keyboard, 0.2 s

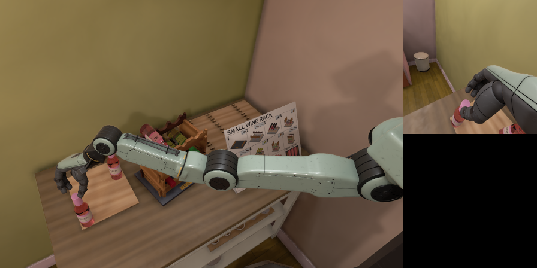R -386 785 510, -12 95 -28, -92 0 38, 38, tips 20 27 149, 31 85 150, 8 85 150, -14 48 80. Base. Camera 1012, 4 70 72, 100 -6 0

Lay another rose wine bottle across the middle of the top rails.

> a1 f14 x1
